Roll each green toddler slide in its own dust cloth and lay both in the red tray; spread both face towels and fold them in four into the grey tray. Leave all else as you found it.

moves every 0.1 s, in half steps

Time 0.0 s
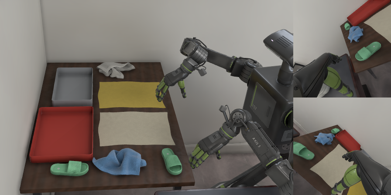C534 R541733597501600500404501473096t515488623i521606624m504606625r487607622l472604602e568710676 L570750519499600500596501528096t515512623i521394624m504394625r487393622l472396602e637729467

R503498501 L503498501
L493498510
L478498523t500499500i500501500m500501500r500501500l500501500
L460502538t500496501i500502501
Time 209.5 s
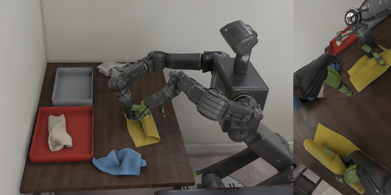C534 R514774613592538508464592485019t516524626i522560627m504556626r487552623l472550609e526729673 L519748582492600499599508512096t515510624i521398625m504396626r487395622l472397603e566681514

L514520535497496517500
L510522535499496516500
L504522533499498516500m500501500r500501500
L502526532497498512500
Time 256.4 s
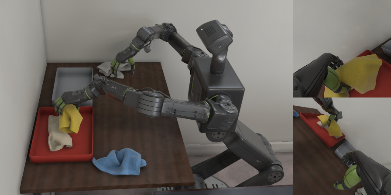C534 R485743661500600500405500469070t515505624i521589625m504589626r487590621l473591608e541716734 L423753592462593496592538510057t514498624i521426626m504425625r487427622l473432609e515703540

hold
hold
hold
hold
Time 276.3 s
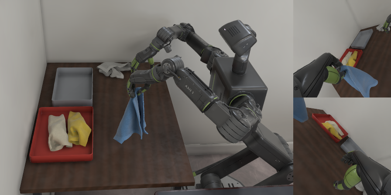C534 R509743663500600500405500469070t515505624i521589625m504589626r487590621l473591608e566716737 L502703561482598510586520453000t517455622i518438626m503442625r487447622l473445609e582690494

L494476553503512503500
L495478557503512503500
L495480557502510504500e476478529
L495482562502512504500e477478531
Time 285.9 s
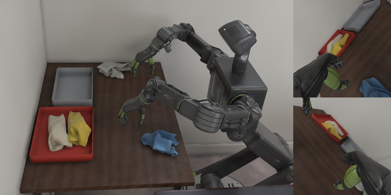C534 R509743664500600500405500469070t515505624i521589625m504589626r487590621l473591608e566716737 L500750574505600499597495475049t515485624i521421626m504421626r487420622l472418609e564691507

L541480437499506503500i500498500r500498500
L541482437502506504500t500503500i500498500m500497500r500497500l500498500e564512447
L544484438501506502500
L545486440501504502500t500503500i500497500m500498500r500498500l500498500
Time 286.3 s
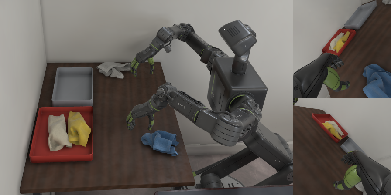C534 R509743663500600500405500469070t515505624i521589625m504589626r487590621l473591608e566716737 L509746561502600499596498471055t514488624i521418626m504418626r487417622l472415609e577694495

L545488440501504502500
L545492440501506502500m500498500r500498500l500498500
L547494443501508502500
L547496445501508502500
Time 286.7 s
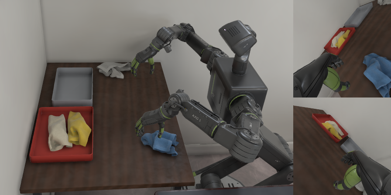C534 R509743663500600500405500469070t515505624i521589625m504589626r487590621l473591608e566716737 L519745548500600500594500467059t514490624i521416626m504416626r487415622l472413609e593702485

L550498446501510502500
L552498450500510500500
L543498460499508498500
L530498473499506498500
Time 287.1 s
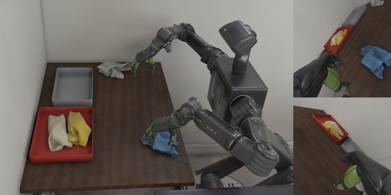C534 R509743663500600500405500469070t515505624i521589625m504589626r487590621l473591608e566716737 L529745538500600501592500461059t514490624i521416626m504416626r487415622l472413609e607712480

L516500486500504500500
hold
hold
hold
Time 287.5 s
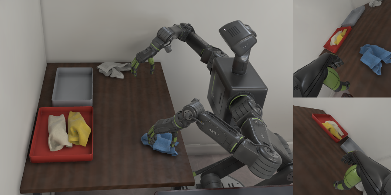C534 R509743663500600500405500469070t515505624i521589625m504589626r487590621l473591608e566716737 L530745537500600501592500460059t514490624i521416626m504416626r487415622l472413609e610714479

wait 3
L499498503
hold
hold
L500498500
hold
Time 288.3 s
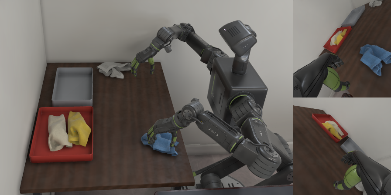C534 R509743663500600500405500469070t515505624i521589625m504589626r487590621l473591608e566716737 L530745537500600501592500460059t514490624i521416626m504416626r487415622l472413609e609714480

L503500501500504500500
L504502505500510500500
L509504509500518500500
L513506514500524500500
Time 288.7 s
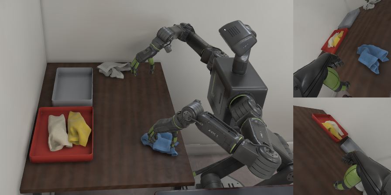C534 R509743663500600500405500469070t515505624i521589625m504589626r487590621l473591608e566716737 L531746538500600500588500453059t514490624i521416626m504416626r487415622l472413609e609715479

L514508516501528502500r500501500l500501500
L514508516501530502500
L513510514503530501500
L513512514503530501500
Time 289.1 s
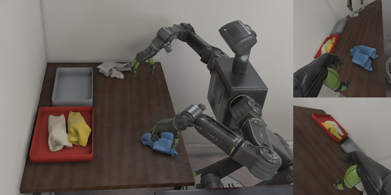C534 R509743663500600500405500469070t515505624i521589625m504589626r487590621l473591608e566716737 L534748542499600501574501433059t514490624i521416626m504416626r487416622l472414609e610716479

L514512516501530502500t501499500i500501500m500501500
L512512517501530502500e495492503
L512512517502530499500
L511512515502530499500
